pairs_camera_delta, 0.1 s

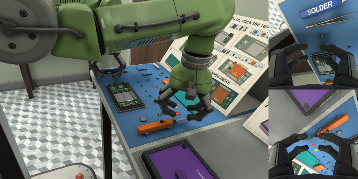R 125 65 476, -4 81 58, -97 -17 17, 26, tips 18 -21 131, 18 21 131, -18 21 131, -18 -21 131. L -101 -50 689, -5 92 38, 99 1 10, 28, tips 18 22 130, 18 -22 131, -18 -22 131, -18 22 131. Base. Camera 350, 6 -85 -53

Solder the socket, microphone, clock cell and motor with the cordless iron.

R: position x=-11 y=+3 z=+2 rotation rx=+0.5 ry=+7.7 rz=+4.7 thumb thumb_x=+0 thumb_y=+0 thumb_z=+0 index index_x=+0 index_y=+0 index_z=+0 middle middle_x=+0 middle_y=+0 middle_z=+0 ring ring_x=+0 ring_y=+0 ring_z=+0 | L: position x=-2 y=-8 z=+13 rotation rx=+1.6 ry=-13.9 rz=-8.7 thumb thumb_x=+0 thumb_y=+0 thumb_z=+0 index index_x=+0 index_y=+0 index_z=+0 middle middle_x=+0 middle_y=+0 middle_z=+0 ring ring_x=+0 ring_y=+0 ring_z=+0 | base forward=+0 left=+0 turn_left=+0.0
